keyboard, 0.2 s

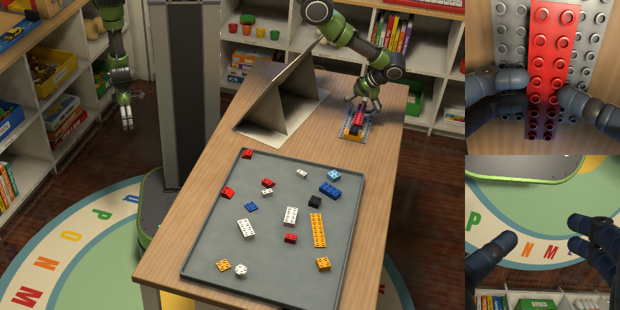R -409 1362 1764, 9 92 -37, 23 -39 -89, 45, tips 0 -32 145, 12 30 147, -12 30 147. L 479 1181 1601, -3 100 1, -94 -3 35, 22, tips 0 20 126, 12 -19 129, -12 -19 129. Base. Camera 1989, 1 65 76, 100 -1 0

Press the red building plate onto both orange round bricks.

L> z7 thumb 0 4 1 index 0 -4 1 middle 0 -4 1
